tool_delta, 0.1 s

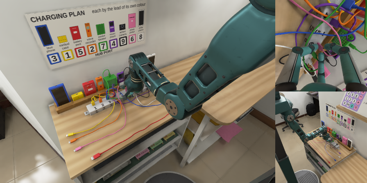R -51 531 621, -37 74 56, -42 -67 62, 22, tips 0 -19 153, 17 10 153, -17 10 152. Base. Camera 592, 1 67 74, 100 -1 0

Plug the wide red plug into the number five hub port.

R500500499500500500499t500500500i500500500m501500500 B500500500
